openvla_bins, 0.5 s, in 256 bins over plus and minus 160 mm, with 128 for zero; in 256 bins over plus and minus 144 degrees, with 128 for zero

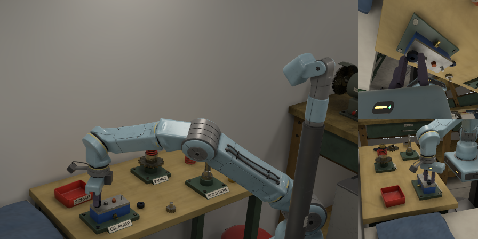R -255 247 1763, -7 92 39, 11 -38 92, 23. Base. Camera 1029, 6 -92 -40

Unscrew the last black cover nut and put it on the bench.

120 129 123 132 78 107 0 128 128 128
